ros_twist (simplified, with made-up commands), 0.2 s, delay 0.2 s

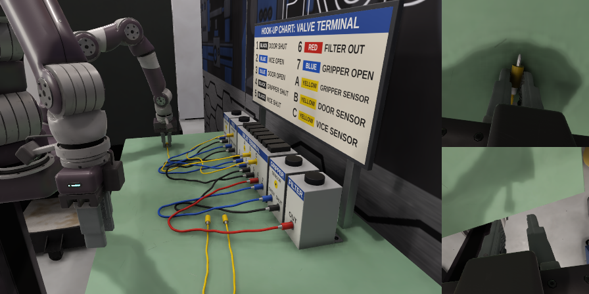R 249 -430 167, 0 0 -100, -18 -98 0, 30. L 401 388 15, 1 22 -97, 100 -6 0, 14. Base. Camera 345 -841 448, 23 91 -35, 97 -25 -1

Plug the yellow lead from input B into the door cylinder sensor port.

right_twist: {linear: {x: 0.003, y: 0.001, z: 0.000}, angular: {x: 0.00, y: 0.00, z: 0.00}}
right_gripper: {position: 0.030}
left_twist: {linear: {x: 0.004, y: 0.002, z: 0.058}, angular: {x: -0.03, y: 0.00, z: -0.05}}
left_gripper: {position: 0.000}
cmd_vel: {linear: {x: 0.000, y: 0.000}, angular: {z: 0.00}}
